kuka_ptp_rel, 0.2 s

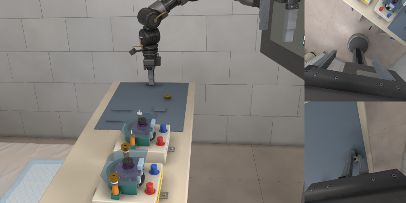R joints 94 67 -124 86 -60 4 -53, 445 -576 20, 0 0 -100, -32 -95 0, 17. L joints 144 27 -83 144 -60 51 -135, 256 142 403, 0 0 -100, 0 -100 0, 110. Torso joints 826. Base. Camera 684 932 623, -14 -90 -42, -98 18 -4

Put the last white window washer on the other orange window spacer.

R: PTP_REL {A1 1.54, A2 0.19, A3 0.63, A4 1.69, A5 -1.99, A6 -0.38, A7 1.18}
R: GRIP(0.0)
L: PTP_REL {A1 0.02, A2 0.09, A3 0.04, A4 0.09, A5 0.04, A6 0.03, A7 0.05}
